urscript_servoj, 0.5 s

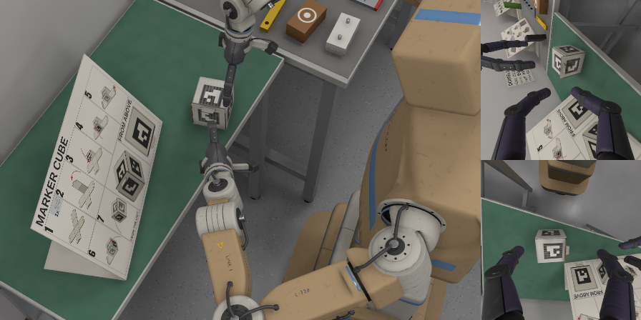R joints 112 6 -110 70 -72 28 60, 469 -103 1053, 3 14 -99, -11 99 13, 120, tips 0 -69 146, 0 68 147. L joints 69 43 -79 110 -29 -12 73, 467 49 1034, 42 -76 -50, -17 47 -86, 32, tips 0 25 146, 0 -24 146. Torso joints 554. Base. Camera 148 745 2398, 16 -43 -89, -94 -34 0
servoj([1.9582, 0.1116, -1.9223, 1.2234, -1.2554, 0.4834, 1.0467]) # right
rq_move(12) # right
set_thumb([0.000, -0.069, 0.146]) # right
set_index([0.000, 0.068, 0.147]) # right
servoj([1.2087, 0.7451, -1.3844, 1.9188, -0.5133, -0.2075, 1.2795]) # left
rq_move(190) # left
set_thumb([0.000, 0.025, 0.146]) # left
set_index([0.000, -0.024, 0.146]) # left
set_torso([0.554])
set_base([0.000, 0.000, 0.0000])

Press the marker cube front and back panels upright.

servoj([1.9844, 0.1167, -1.9402, 1.2578, -1.2370, 0.5080, 1.0767]) # right
rq_move(13) # right
servoj([1.2076, 0.7445, -1.3851, 1.9182, -0.5125, -0.2084, 1.2785]) # left
rq_move(189) # left
set_index([0.000, -0.025, 0.146]) # left
